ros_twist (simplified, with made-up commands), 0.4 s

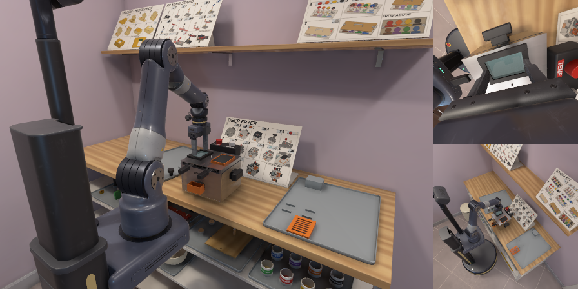R 474 108 181, 0 -1 -100, 100 7 0, 76. Base. Camera -376 -580 563, 78 55 -31, 57 -82 0

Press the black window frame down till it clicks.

twist: {linear: {x: -0.003, y: 0.000, z: -0.021}, angular: {x: 0.00, y: 0.00, z: 0.00}}
gripper: {position: 0.082}
cmd_vel: {linear: {x: 0.000, y: 0.000}, angular: {z: 0.000}}
